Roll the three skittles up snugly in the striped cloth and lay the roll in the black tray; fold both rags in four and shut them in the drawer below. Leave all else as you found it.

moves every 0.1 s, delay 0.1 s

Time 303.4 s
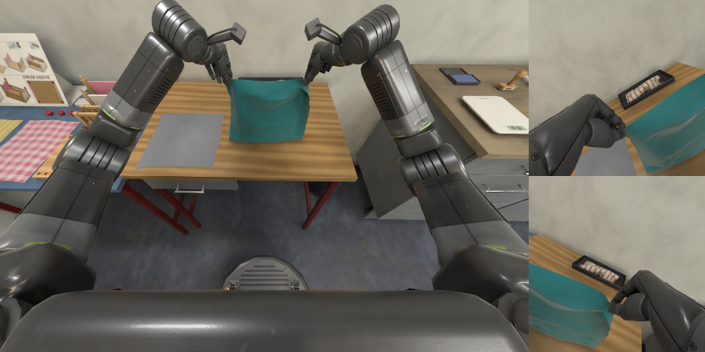C557 R532574383475594521501479598000t516540626i516554626m506545565r490541558l478541553e587578301 L471575384514597521499521402000t515461625i522449626m504453626r488453622l473451610e411571305 E500554

R499524479495500500500e509511490 L500523479495500500500
R499523478495500500500 L500523478495500500500
R500522477494500500500 L499523477495500500500
R500522476494499500500 L500522476494500500500
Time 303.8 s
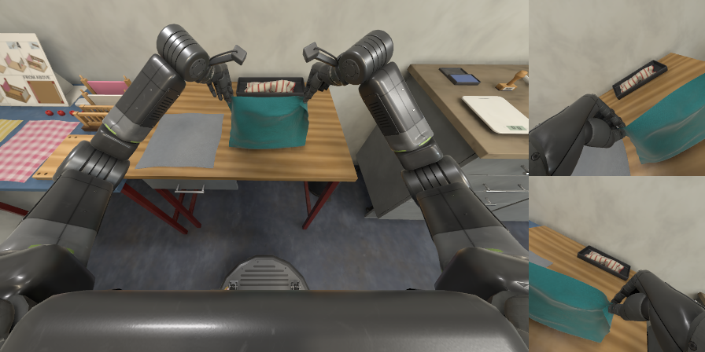C557 R531584375474596514501486599000t516540626i516554626m506545565r490541558l478541553e591583297 L470584376514598514499514401000t515461625i522449626m504453626r488453622l473451610e408576302 E500554

R500521475495499500500 L500521475495500500500
R500520474495500500500 L500520473495500500500
R499519472495500500500 L500519472495500500500
R500518471494500500500 L499518472494500500500
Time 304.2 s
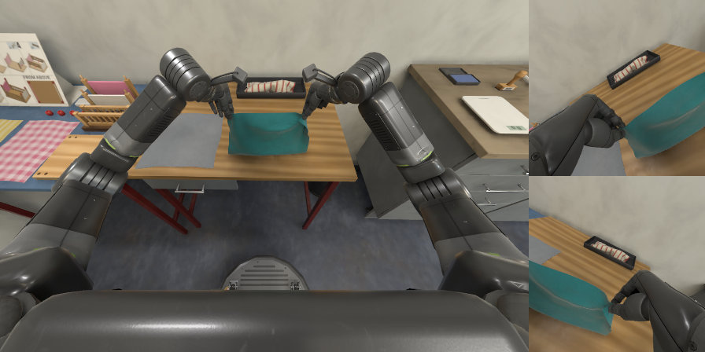C557 R531592365474596507501493600000t516540626i516554626m506545565r490541558l478541553e594588292 L471592366514599508499508400000t515461625i522449626m504453626r488453622l473451610e405582298 E500554

R500515473495500500500 L499515473495500500500
R500513476496500500500 L500513476496500500500
R499509482497500500500 L500508482497500500500
R499506487 L500506488
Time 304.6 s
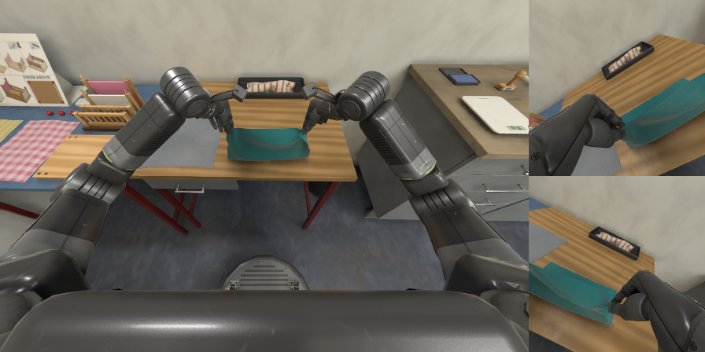C557 R531599356474597502501498600000t516540626i516554626m506545565r490541558l478541553e597592288 L470598356514599502500502400000t515461625i522449626m504453626r488453622l473451610e402586295 E500554

L499502493
hold
hold
hold
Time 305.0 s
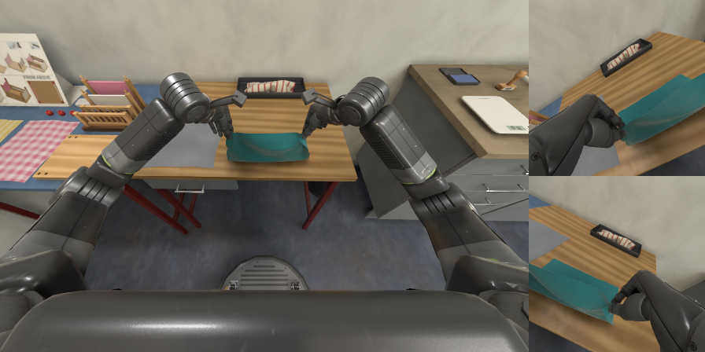C557 R531600353474597501501499600000t516540626i516554626m506545565r490541558l478541553e598593286 L470600354514599501499501400000t515461625i522449626m504453626r488453622l473451610e401587293 E500554

hold
hold
R499499499
hold
R499499499
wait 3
R499501502499500500500 L500501503499500500500
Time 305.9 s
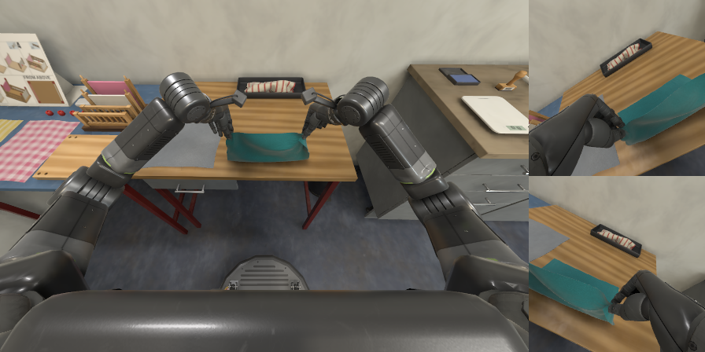C557 R531600353474597501501500600000t516540626i516554626m506545565r490541558l478541553e598593286 L470600354514599500499501400000t515461625i522449626m504453626r488453622l473451610e401587293 E500554

R498503507498500500500 L499504506498500500500
R497507513497500500500 L498507512497500500500
R497509517497500500500 L496510515497500500500e502497503
R497511519497500500500 L496512518497500500500
